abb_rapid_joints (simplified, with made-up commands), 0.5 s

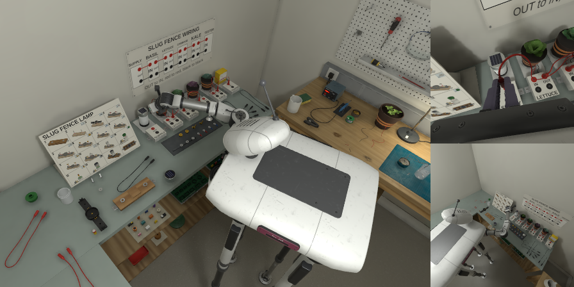R joints 80 104 -83 100 -105 65 50, 814 -295 1050, 60 -25 -76, -38 -92 0, 10. Torso joints 616. Base. Camera 51 642 2166, 24 -61 -76, -88 -46 9
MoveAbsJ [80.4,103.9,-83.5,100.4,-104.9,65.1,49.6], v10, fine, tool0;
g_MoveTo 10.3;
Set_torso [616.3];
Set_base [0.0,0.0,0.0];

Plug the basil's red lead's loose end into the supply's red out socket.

MoveAbsJ [85.9,89.3,-92.6,110.1,-138.2,49.2,60.3], v200, fine, tool0;
g_MoveTo 0.3;
